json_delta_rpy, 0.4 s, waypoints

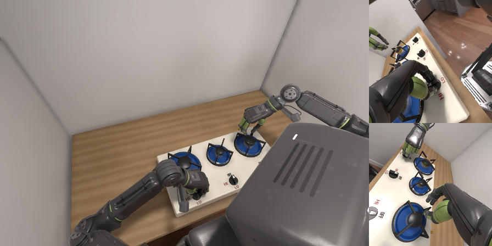R 402 -292 180, 0 0 -100, 26 97 0, 20, tips 15 29 124, 24 64 125, 7 64 125, -10 40 66, -21 39 59. L 264 16 87, -2 1 -100, 5 100 1, 17, tips 15 -32 124, 23 -63 125, 5 -63 125, -10 -42 58, -22 -41 52. Base. Camera 35 184 799, 61 -27 -74, -37 -93 3

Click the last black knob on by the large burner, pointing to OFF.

{"right": {"position": {"x": 0.0, "y": 0.1, "z": 0.0}, "thumb": {"thumb_x": 0.0, "thumb_y": 0.1, "thumb_z": 0.0}, "middle": {"middle_x": 0.0, "middle_y": 0.1, "middle_z": 0.0}, "ring": {"ring_x": 0.0, "ring_y": 0.0, "ring_z": 0.2}, "little": {"little_x": 0.8, "little_y": -0.4, "little_z": 0.1}}, "left": {"position": {"x": 0.5, "y": 0.2, "z": 12.9}, "grip": 0.20, "thumb": {"thumb_x": 0.0, "thumb_y": 1.7, "thumb_z": 0.0}, "index": {"index_x": 0.4, "index_y": -0.4, "index_z": 0.1}, "middle": {"middle_x": 1.0, "middle_y": -0.6, "middle_z": 0.0}, "ring": {"ring_x": 0.3, "ring_y": 0.9, "ring_z": 4.1}, "little": {"little_x": 1.0, "little_y": 1.3, "little_z": 4.3}}}
